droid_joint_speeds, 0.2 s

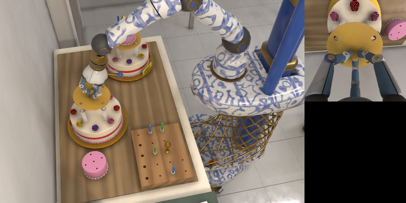R joints -8 37 -3 83 -1 43 -49, 659 58 230, 29 0 -96, 54 82 16, 9, tips 0 -15 146, 11 6 147, -9 5 145. Torso joints 534. Base. Camera 580 899 1217, -12 -60 -79, -98 19 0

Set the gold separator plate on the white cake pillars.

[0.05, 0.13, 0.04, -0.18, 0.04, 0.18, -0.04, 1.00, 0.000, 0.000, 0.000, 0.000, 0.000, 0.000, 0.000, 0.000, 0.000, 0.000, 0.000, 0.000, 0.00]
